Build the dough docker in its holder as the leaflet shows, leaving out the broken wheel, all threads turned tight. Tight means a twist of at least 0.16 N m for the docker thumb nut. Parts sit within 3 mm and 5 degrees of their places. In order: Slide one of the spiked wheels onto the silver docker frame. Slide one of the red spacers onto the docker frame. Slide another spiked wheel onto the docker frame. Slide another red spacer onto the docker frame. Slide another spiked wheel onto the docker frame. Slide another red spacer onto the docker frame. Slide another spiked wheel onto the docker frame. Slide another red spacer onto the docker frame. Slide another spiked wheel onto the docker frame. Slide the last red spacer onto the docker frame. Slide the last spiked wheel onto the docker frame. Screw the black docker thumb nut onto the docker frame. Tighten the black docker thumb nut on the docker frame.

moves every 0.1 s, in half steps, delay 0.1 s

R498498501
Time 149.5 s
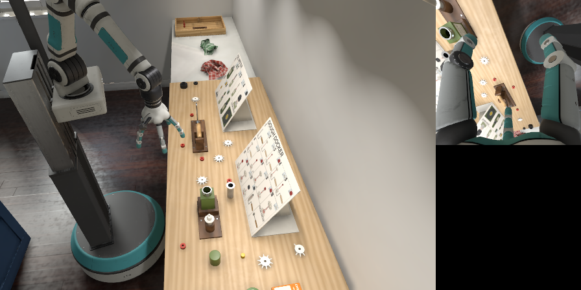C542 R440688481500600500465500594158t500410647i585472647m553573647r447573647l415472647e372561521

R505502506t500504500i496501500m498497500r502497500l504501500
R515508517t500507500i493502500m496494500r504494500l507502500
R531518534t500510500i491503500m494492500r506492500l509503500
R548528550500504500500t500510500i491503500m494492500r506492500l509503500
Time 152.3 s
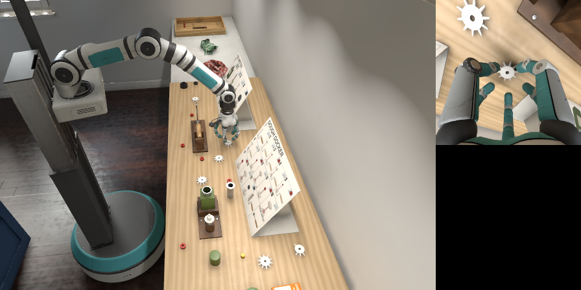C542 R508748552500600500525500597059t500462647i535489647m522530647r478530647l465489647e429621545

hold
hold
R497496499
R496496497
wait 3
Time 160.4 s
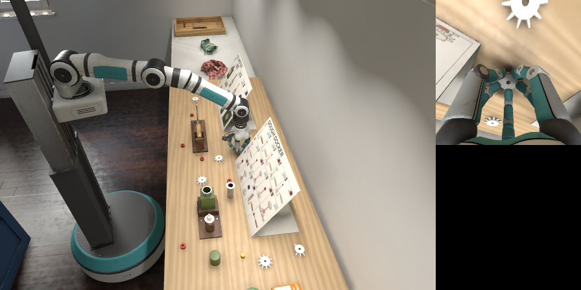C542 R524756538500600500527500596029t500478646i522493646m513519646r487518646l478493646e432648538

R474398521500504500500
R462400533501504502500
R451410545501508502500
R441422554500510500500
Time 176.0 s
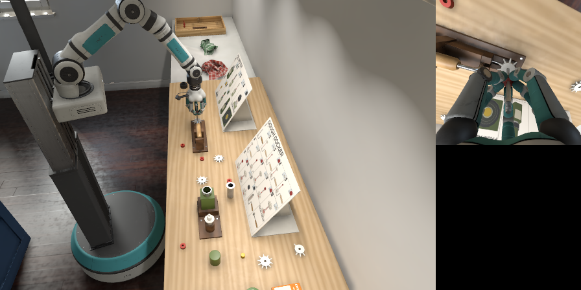C542 R467740592499600500547500588016t500484646i516494646m509512645r491512645l484495646e411594567

R498530496t500499500i501500500m501500500r500501500l499500500
R498514496m501501500
Rt500499500r500501500
Ri501499500m500501500r499501500l499499500
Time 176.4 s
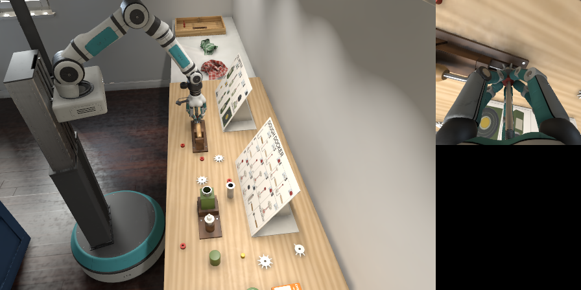C542 R467746592500600500547500588019t500482646i517494646m511513646r490514646l483494646e414600568

Rt500497500i503499500m502503500r498502500l497499500
Rt500495500i505498500m503505500r497504500l495498500
Rr497504500
Ri503499500
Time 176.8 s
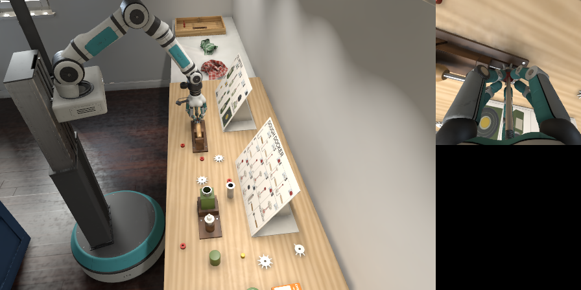C542 R467746592500600500547500588026t500478646i521493646m513517646r488516646l480493646e414600568

R499494498t500498501i502500501m501502501r498503501l498499501
R499480498t500495501i505499501m503505501r497505501l495499501
R499458498t500492500i508498500m505507500r495507500l492498500
R498430496t500490500i510497500m506509500r494509500l490497500
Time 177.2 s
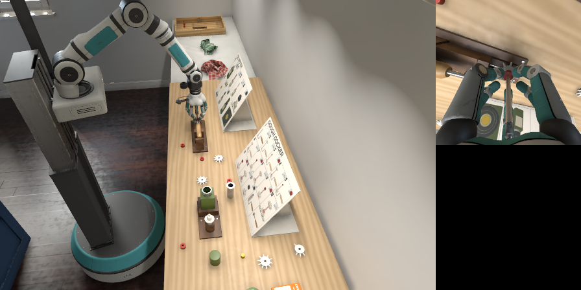C542 R468744592500600500547500588036t500474647i525492647m515521646r485521647l476492647e414598568

R496406497t500490500i510497500m506509500r494508500l490497500
R499396498500502500500r496506500
R498402501501506502500
R497424517501506502500m501501500
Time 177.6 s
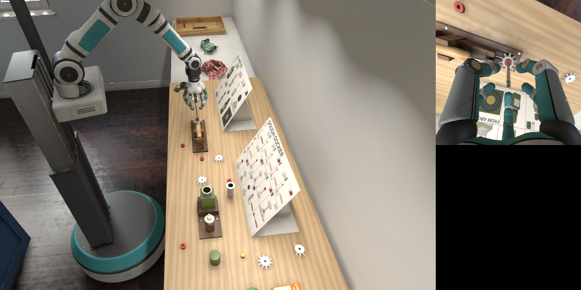C542 R467724592500600500548500588057t500463647i535489647m521530646r479529646l465489647e406586565

R495450537500506500500
R492478568498508501500
R488500592498510501500
R485516604500508500500
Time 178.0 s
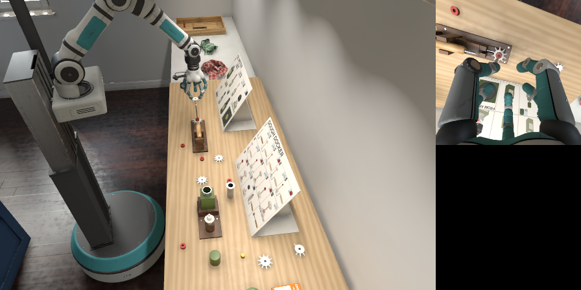C542 R466715603500600500553500585059t500462647i536488647m522530646r478530646l464489647e400582567

R486524606503508501500
R485526604503510501500
R485528604502510499500
R487532603502508499500
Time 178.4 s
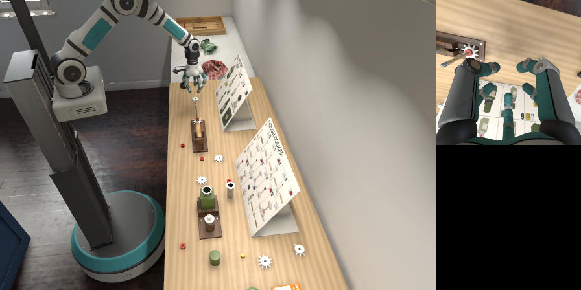C542 R463721627499600500559501581059t500462647i536488647m522530646r478530646l464489647e401590579

R485538600502506499500
R486550593502506499500
R489562585
R491576566502504499500
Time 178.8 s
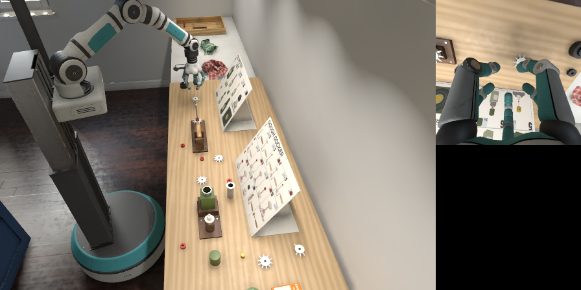C542 R460731649500600499563501578059t500462647i536488647m522530646r478530646l464489647e402603592

R493582545
R495570522
R499548507
R499522498
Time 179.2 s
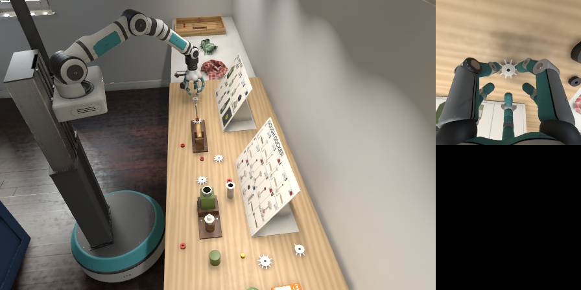C542 R459747658500600500564500577059t500462647i536488647m522530646r478530646l464489647e403620599

hold
hold
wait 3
R501496497
hold
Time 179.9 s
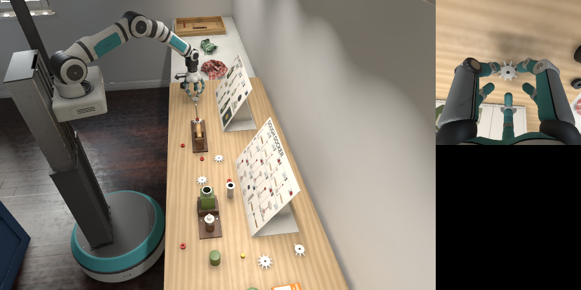C542 R459749658500600500564500577059t500462647i536488647m522530646r478530646l464489647e403622600

R500498496
hold
hold
hold
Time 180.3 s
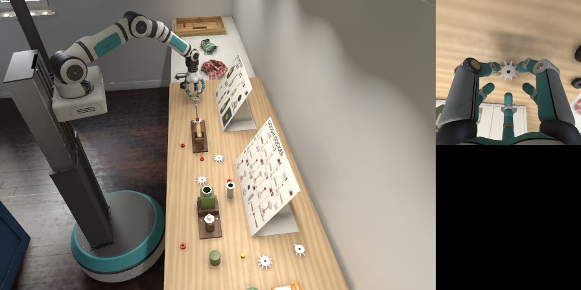C542 R460749658500600500564500577059t500462647i536488647m522530646r478530646l464489647e404622600

R499510498t500504500i496501500m498498500r501498500l504501500
R499524498t500502499i497501499m499498499l503501499
R499536498500498500500t500506498i491503497m496493498r505493498l508502497
R499540498t500502500i498501500m499499500r501499500l502500500
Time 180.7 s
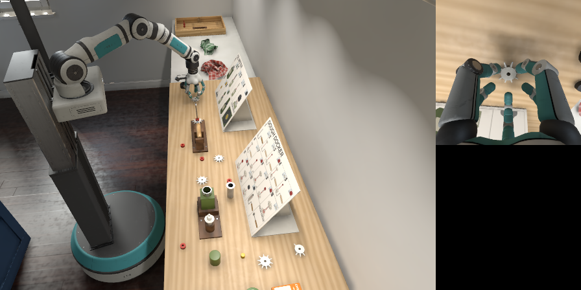C542 R460753658500600500564500577055t500465646i533489646m521529646r479529646l467490646e404625600

R498532496500498500500t500501500i498501500m500499500r501499500l501500500
R498520496t500504499i494502498m497496498r503495498l506502498
R498510496t500501501i499500501m499499501r501499501l501500501
R499504498t500504501i497501501m498497501r502497501l503501501
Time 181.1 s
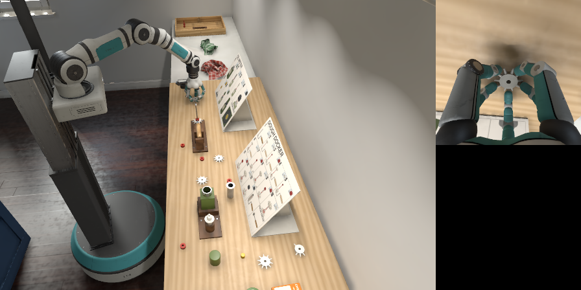C542 R460759658500600500563500578046t500469645i528491645m518525645r482524645l472491645e405631601

R499500498t500506501i496501502m497496502r503496502l504502502
Rt500510500i491503500m495493500r505492500l508503500
Rt500511500i493502500m493491500r506491500l510503500
Rt500505500i494502500m497496500r504495500l505502500
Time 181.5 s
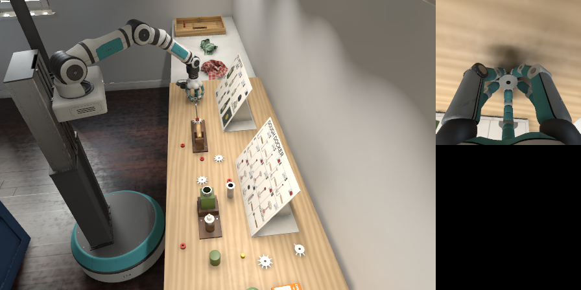C542 R460760658500600500563500578034t500476647i524492647m515521647r485521647l476492647e405632601

Rt500506499i494502499r504494499l501500499
Rt500507497i491503496m496494496r505493496l508502496
Rt500511494i485504492m492488492r509487492l515504492
Rt500514492i481506489m489485490r512484489l519506490
hold
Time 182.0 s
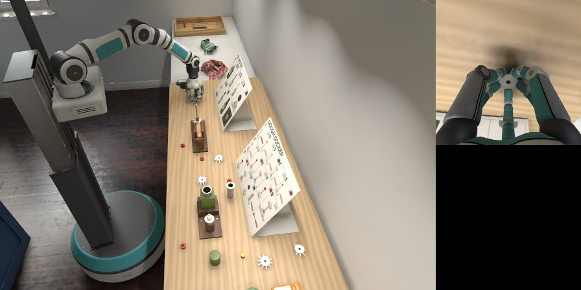C542 R460759658500600500563500578030t500478648i522493648m514519647r486519648l477493647e405632601

Ri483505490r511485490
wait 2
R498482496
R498460496
R500428491500498500500
